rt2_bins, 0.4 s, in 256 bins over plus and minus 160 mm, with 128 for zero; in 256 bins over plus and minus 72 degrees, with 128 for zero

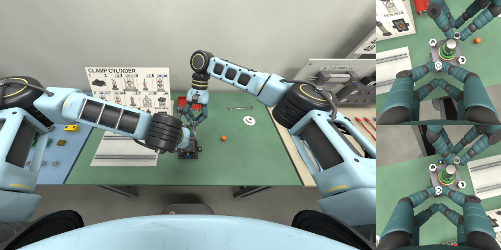R 455 -28 194, -44 10 -89, 22 97 0, 7, tips 19 -11 130, 19 12 130, -19 5 128, -19 -6 128. L 371 27 192, 44 -10 -89, -23 -97 0, 7, tips 19 11 130, 19 -12 130, -19 -5 128, -19 6 128. Base. Head 0 54. Camera 128 0 620, 58 0 -81, 0 -100 0

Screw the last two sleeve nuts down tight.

0 121 118 128 128 128 55 255 128 129 128 128 128 128 128 128 128 128 128 128 134 137 128 128 129 54 255 128 128 129 128 128 128 128 128 128 128 128 128 128 128 128 128 128
